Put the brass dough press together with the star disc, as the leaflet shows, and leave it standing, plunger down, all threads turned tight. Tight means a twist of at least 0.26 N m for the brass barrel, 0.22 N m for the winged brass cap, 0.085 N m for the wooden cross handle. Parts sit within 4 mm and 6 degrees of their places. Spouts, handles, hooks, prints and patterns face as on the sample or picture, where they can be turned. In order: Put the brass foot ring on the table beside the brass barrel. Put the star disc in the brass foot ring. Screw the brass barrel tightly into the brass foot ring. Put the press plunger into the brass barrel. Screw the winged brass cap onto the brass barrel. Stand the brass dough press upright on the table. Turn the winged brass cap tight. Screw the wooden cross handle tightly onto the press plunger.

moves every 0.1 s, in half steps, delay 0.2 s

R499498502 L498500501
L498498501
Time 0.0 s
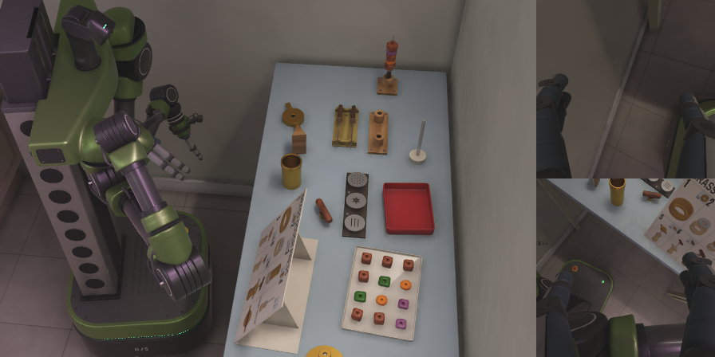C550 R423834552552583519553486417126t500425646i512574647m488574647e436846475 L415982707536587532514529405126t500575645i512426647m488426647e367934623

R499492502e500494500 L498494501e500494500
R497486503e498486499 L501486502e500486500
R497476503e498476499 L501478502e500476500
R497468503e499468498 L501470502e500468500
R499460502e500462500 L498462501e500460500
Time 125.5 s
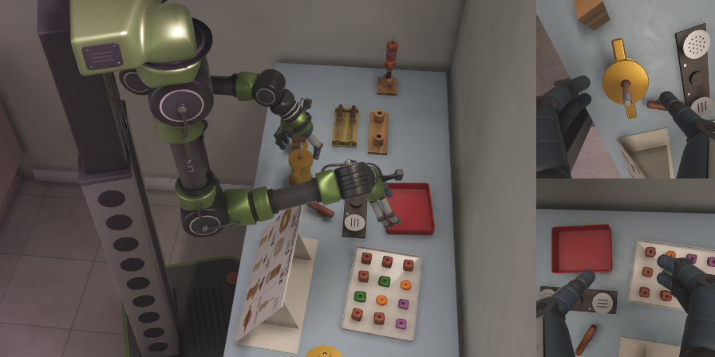C550 R560867535550587501502500400074t500454645i512545647m488545646e448824503 L505876594506599510587499451083t500550646i512451647m488451647e402821616

L498500500500500500500
L500506502495500503500
L501516504491500507500
L503528507484500510500
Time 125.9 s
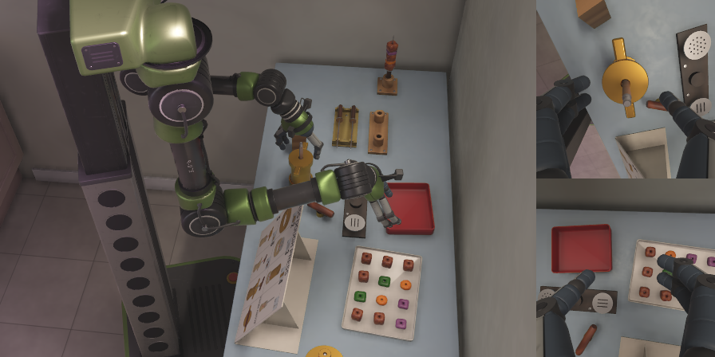C550 R560867535550587501502500400074t500454645i512545647m488545646e448824503 L505877594506599510588500452083t500550646i512451647m488451647e402821616

L503540507484502510500
L501542504487502508500
L498538502
L496524499
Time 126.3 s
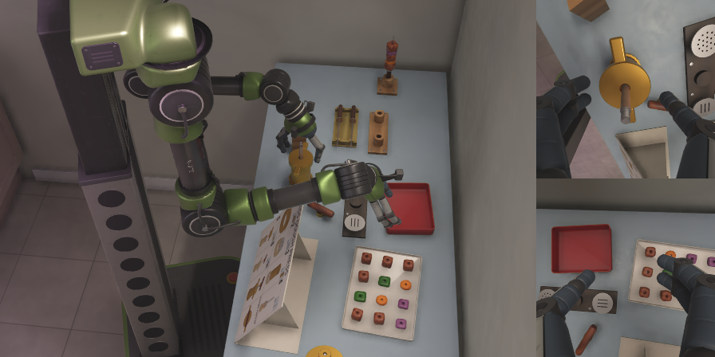C550 R561867535550587501502500400074t500454645i512545647m488545646e448824503 L506883595500600501587500451083t500550646i512451647m488451647e405822613

hold
L498502500
hold
hold
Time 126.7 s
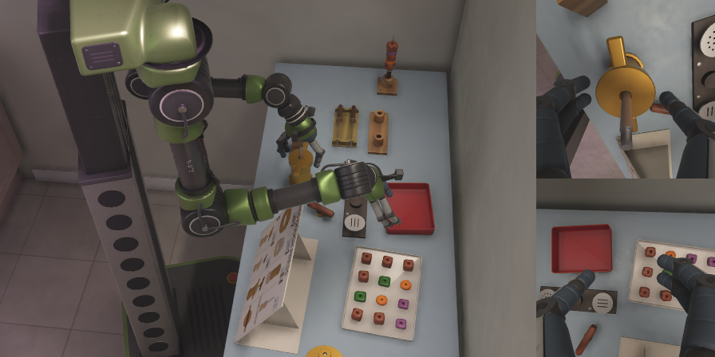C550 R560867535550587501502500400074t500454645i512545647m488545646e448824503 L506886595500600500587500451083t500550646i512451647m488451647e405822613

hold
Lt500496500i500504500m500504500
L500500498500498498500t500488500i500512500m500512500
Lm500512500
L500500500t500488500i500512500m500512500
Lt500495499i500503499m500504499
Lt500482496i500513498m500514498
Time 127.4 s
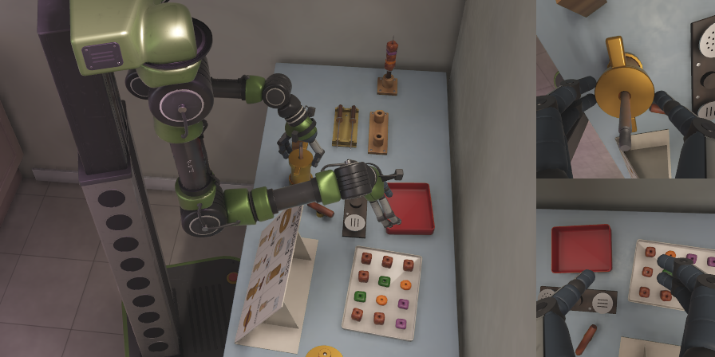C550 R560867535550587501502500400074t500454645i512545647m488545646e448824503 L506886595500600500588500452064t500541646i512460647m488460647e405822613

Lt500469491i500523495m500524495
Lt500466489i500527494m500527494
Lt500465489i500530493m500530493
hold
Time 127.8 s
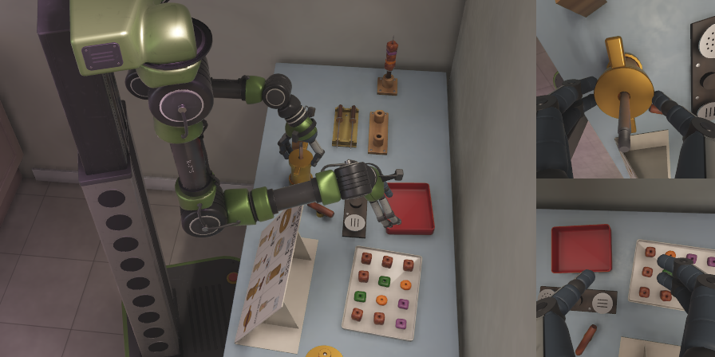C550 R560867535550587501502500400074t500454645i512545647m488545646e448824503 L506886595500600500588500452061t500538645i512460646m488460646e405822613

Lm500531493
L498500502500504500500
L496508499500512500500
L496518499500526498500
L496520499500550500500
L494518499500568500500
